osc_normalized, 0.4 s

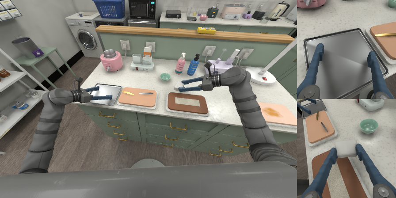R 534 -239 91, 40 71 -58, 87 -50 -1, 53. L 564 284 22, 63 -52 -57, -63 -77 0, 124. Camera 95 -3 530, 62 -3 -79, -4 -100 0

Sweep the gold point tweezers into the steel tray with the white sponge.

[0.155, 0.464, -0.014, -0.005, -0.006, 0.428, 0.15, 0.000, 0.000, 0.000, 0.000, 0.000, 0.000, -1.00]
